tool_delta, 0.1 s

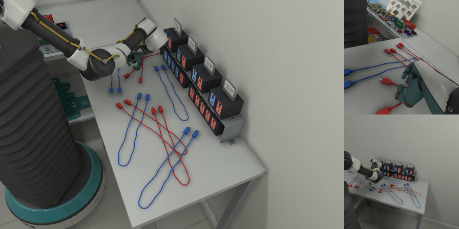R -148 795 995, -18 97 -15, -74 -3 68, 8, tips 18 31 106, 18 64 108, 6 43 75, -10 40 66, -21 39 60. Base. Camera 825, 4 75 66, 100 -6 0

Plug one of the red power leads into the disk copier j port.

R506500510500509499501t500500500i501499500m500501500r500500500l499500500 B500500500
